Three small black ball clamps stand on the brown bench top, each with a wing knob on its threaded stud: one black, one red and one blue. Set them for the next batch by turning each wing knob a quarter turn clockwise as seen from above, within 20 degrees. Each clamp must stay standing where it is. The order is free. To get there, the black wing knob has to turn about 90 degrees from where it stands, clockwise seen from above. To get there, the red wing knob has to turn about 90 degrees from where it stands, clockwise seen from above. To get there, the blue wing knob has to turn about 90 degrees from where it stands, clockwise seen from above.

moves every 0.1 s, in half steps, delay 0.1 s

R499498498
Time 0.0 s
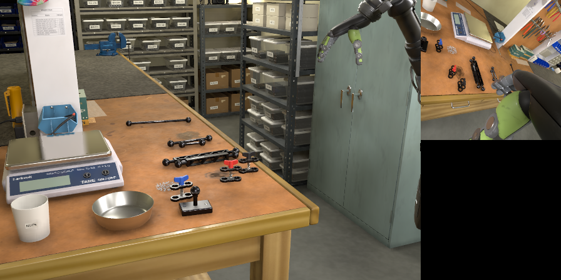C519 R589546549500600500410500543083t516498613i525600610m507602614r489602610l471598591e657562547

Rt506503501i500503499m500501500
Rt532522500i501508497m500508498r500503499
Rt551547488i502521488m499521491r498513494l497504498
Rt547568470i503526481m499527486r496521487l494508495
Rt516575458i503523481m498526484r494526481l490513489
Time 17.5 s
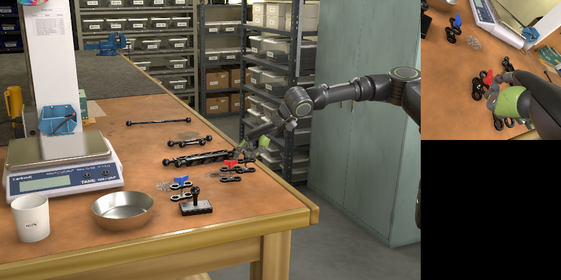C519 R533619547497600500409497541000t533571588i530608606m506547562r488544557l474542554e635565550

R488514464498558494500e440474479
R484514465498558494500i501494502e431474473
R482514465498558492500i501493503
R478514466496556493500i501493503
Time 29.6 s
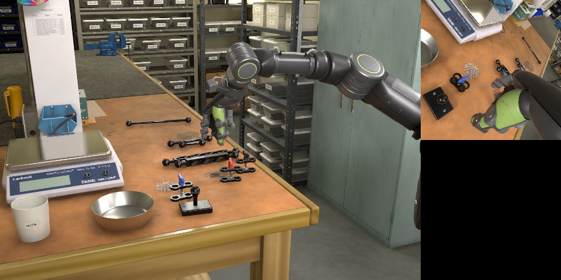C519 R505588509508599488449514585057t523517615i526601610m506580614r489565611l472556593e591550512

Rm500508499r500514496l501514495
Rm500506499l501507497
Rr500506498l500505497
Rl500504498
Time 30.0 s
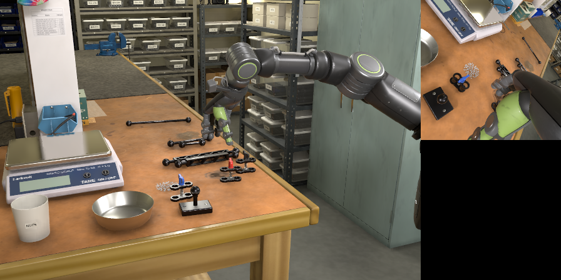C519 R505588509508599488449514585083t516498614i525600610m506601615r488597611l471594593e591550512

hold
hold
hold
hold
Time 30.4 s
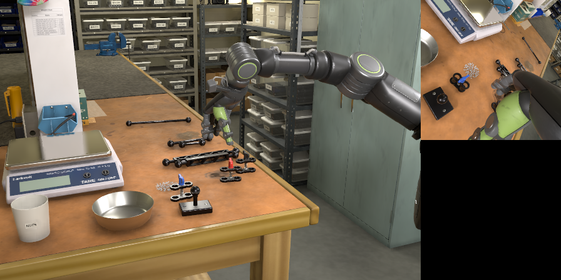C519 R505588509508599488449514585083t516498613i525600610m506602614r488602610l471597591e591550512

hold
hold
hold
hold
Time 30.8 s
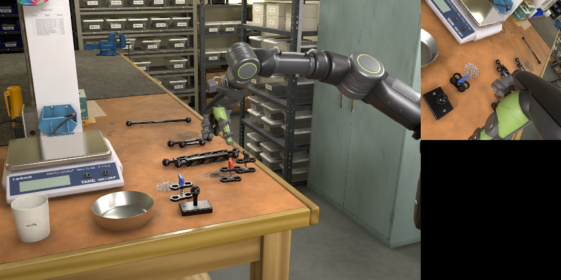C519 R505588509508599488449514585083t516498613i525600610m506602614r488602610l471598591e591550512

hold
hold
hold
hold
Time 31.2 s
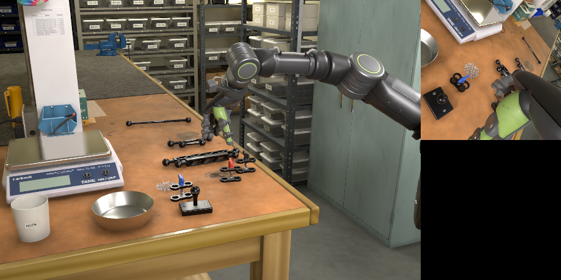C519 R505588509508599488449514585083t516498614i525600610m506602614r488602610l471598591e591550512

done
